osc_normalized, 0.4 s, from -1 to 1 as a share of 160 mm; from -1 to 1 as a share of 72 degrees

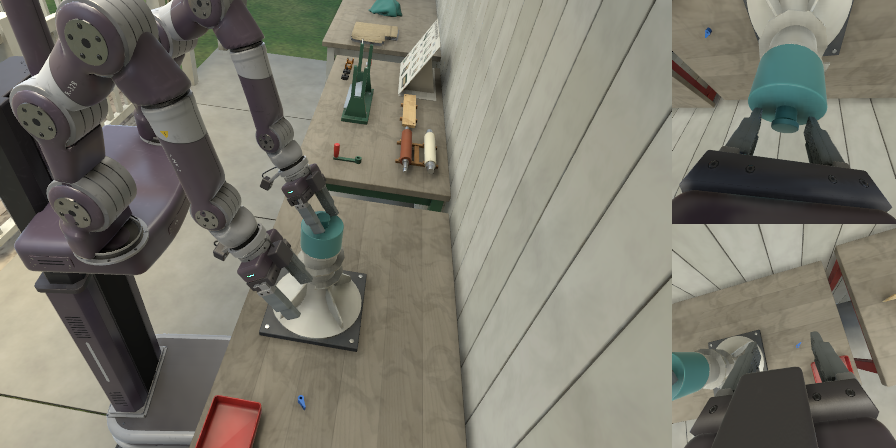R 409 -270 362, 59 -14 -79, -23 -97 -1, 73. L 460 -20 325, 52 -27 -81, 46 89 0, 60. Base. Camera 424 -764 988, 6 74 -67, 100 -1 8

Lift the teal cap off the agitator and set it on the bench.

[-0.003, 0.001, 0.001, 0.000, 0.000, 0.000, -0.55, 0.000, 0.000, 0.000, 0.001, 0.002, 0.000, 0.57, 0.000, 0.000, 0.000]
